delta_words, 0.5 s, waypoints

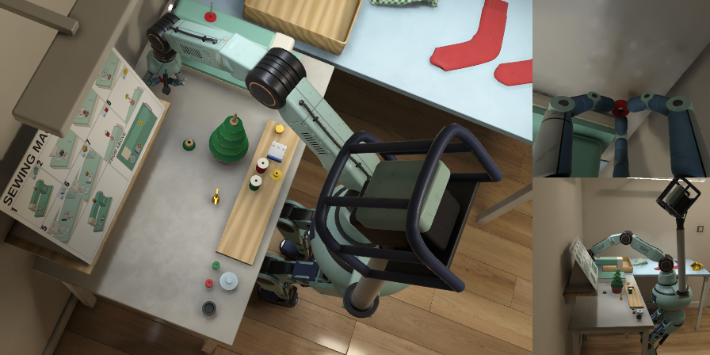R -70 1573 837, -6 100 3, -92 -6 39, 19, tips 0 -19 132, 15 8 131, -15 8 131. Base. Camera 1637, 13 93 33, 99 -14 0

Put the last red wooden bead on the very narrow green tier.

R right 114 up 128 near 89 tipnear 1 cw 1 tipright 2 close 15t500507496i490495493m510494493
